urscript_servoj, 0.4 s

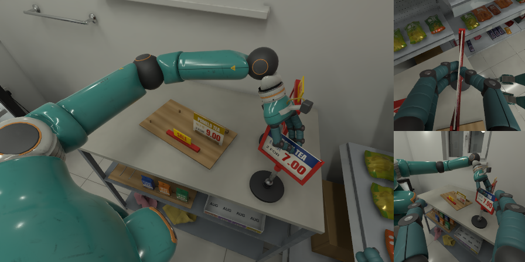R joints 9 53 33 137 124 -59 55, 321 -195 1170, 34 94 -7, 94 -33 8, 126, tips 0 -75 146, 12 74 147, -12 74 147. L joints 91 45 -56 81 -76 68 -123, 562 -10 1065, 11 -63 -77, -99 -10 -6, 0, tips 0 7 145, 12 -6 146, -12 -6 146. Torso joints 471. Base. Camera 176 -114 1487, 38 53 -76, 82 -57 1
servoj([0.1509, 0.9198, 0.5693, 2.3925, 2.1635, -1.0376, 0.9597]) # right
rq_move(0) # right
set_thumb([0.000, -0.075, 0.146]) # right
set_index([0.012, 0.074, 0.147]) # right
set_middle([-0.012, 0.074, 0.147]) # right
servoj([1.5814, 0.7834, -0.9778, 1.4109, -1.3338, 1.1865, -2.1490]) # left
rq_move(255) # left
set_thumb([0.000, 0.007, 0.145]) # left
set_index([0.012, -0.006, 0.146]) # left
set_middle([-0.012, -0.006, 0.146]) # left
set_torso([0.471])
set_base([0.000, 0.000, 0.0000])

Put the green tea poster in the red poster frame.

servoj([1.5781, 0.7843, -0.9789, 1.4137, -1.3357, 1.1845, -2.1491]) # left
set_thumb([0.000, 0.008, 0.145]) # left
set_index([0.012, -0.007, 0.146]) # left
set_middle([-0.012, -0.007, 0.146]) # left
set_base([0.000, 0.000, 0.0001])
